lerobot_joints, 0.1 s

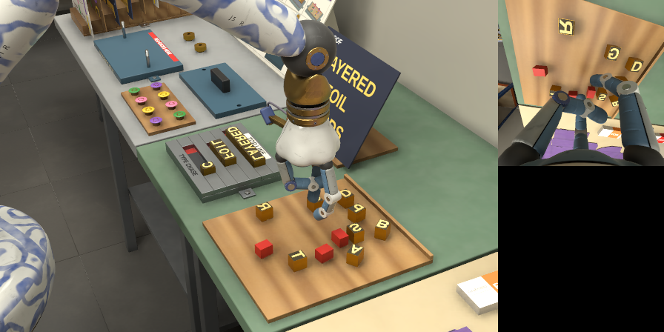R joints 33 40 0 86 0 53 8, 501 -287 63, 0 0 -100, 75 -66 0, 36, tips 0 29 103, 21 12 146, -21 12 146. Torso joints 540. Base. Camera -186 -798 689, 62 56 -54, 65 -76 -4
{"j1.pos": 33.0, "j2.pos": 40.0, "j3.pos": -0.2, "j4.pos": 86.5, "j5.pos": 0.4, "j6.pos": 53.4, "j7.pos": 8.0, "grip.pos": 25, "thumb_x.pos": 0.0, "thumb_y.pos": 28.5, "thumb_z.pos": 102.5, "index_x.pos": 20.8, "index_y.pos": 12.5, "index_z.pos": 146.3, "middle_x.pos": -21.3, "middle_y.pos": 12.2, "middle_z.pos": 146.5, "t1.pos": 540.2, "forward.pos": 0.0, "left.pos": 0.0, "turn_left.pos": 0.0}

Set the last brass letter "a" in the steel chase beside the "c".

{"j1.pos": 33.7, "j2.pos": 43.8, "j3.pos": -5.4, "j4.pos": 80.2, "j5.pos": 4.7, "j6.pos": 56.1, "j7.pos": 21.8, "grip.pos": 25, "thumb_x.pos": 0.0, "thumb_y.pos": 28.0, "thumb_z.pos": 102.4, "index_x.pos": 20.7, "index_y.pos": 12.1, "index_z.pos": 146.3, "middle_x.pos": -21.3, "middle_y.pos": 12.3, "middle_z.pos": 146.5, "t1.pos": 540.1, "forward.pos": 0.0, "left.pos": 0.0, "turn_left.pos": 0.0}
